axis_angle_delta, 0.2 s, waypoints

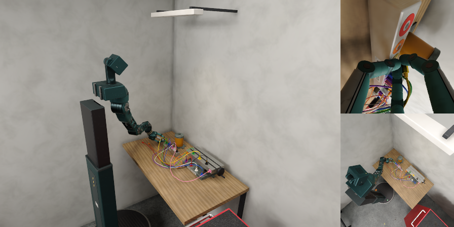R 592 150 903, 70 -55 -46, 35 -29 89, 2, tips 0 -2 148, 11 6 154, -11 6 153. Base. Camera -559 -1320 1940, 59 71 -37, 77 -64 2

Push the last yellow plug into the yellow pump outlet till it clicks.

position: 0.0 0.0 -0.7; rotation: -0.38 0.92 -0.10 0.5; gripper: 1.5; thumb: 0.0 -2.5 1.0; index: -0.2 -0.1 -0.1; middle: 0.2 -0.1 0.0
base: 0.0 0.0 0.0
